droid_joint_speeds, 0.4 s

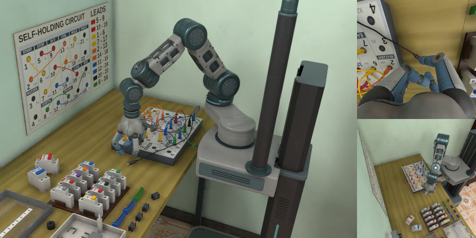R joints 48 -98 30 107 4 47 9, 421 146 32, 0 -8 -100, 79 61 -5, 0, tips 0 28 121, 20 0 157, 0 45 158, -20 0 157. Torso joints 597. Base. Camera -162 1314 870, 29 -83 -47, -93 -36 6

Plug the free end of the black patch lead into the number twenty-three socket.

[-0.04, -0.04, 0.20, 0.05, 0.07, -0.11, 0.15, 1.00, 0.000, 0.000, 0.000, 0.000, 0.000, 0.000, 0.000, 0.000, 0.000, 0.000, 0.000, 0.000, 0.000, 0.000, 0.000, 0.000]
